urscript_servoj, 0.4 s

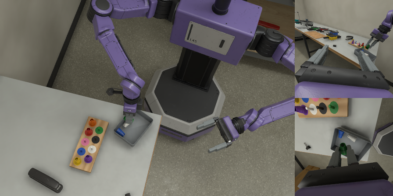R joints 116 49 67 103 -61 -82 -29, 559 -191 108, 28 8 -96, -93 -24 -29, 22. L joints 106 71 60 124 113 -13 -22, 550 125 176, 68 -73 -7, -73 -68 -5, 94. Torso joints 644. Camera 1102 -16 1530, -42 -9 -90, -35 93 7
servoj([2.0220, 0.8473, 1.1606, 1.7989, -1.0605, -1.4301, -0.4980]) # right
rq_move(196) # right
servoj([1.8539, 1.2473, 1.0508, 2.1651, 1.9726, -0.2351, -0.3850]) # left
rq_move(0) # left
set_torso([0.644])

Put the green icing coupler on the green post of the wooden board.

servoj([2.0111, 0.9505, 1.1065, 1.9584, -1.6215, -1.4139, -0.9532]) # right
rq_move(212) # right
servoj([1.8536, 1.2475, 1.0506, 2.1654, 1.9734, -0.2356, -0.3859]) # left
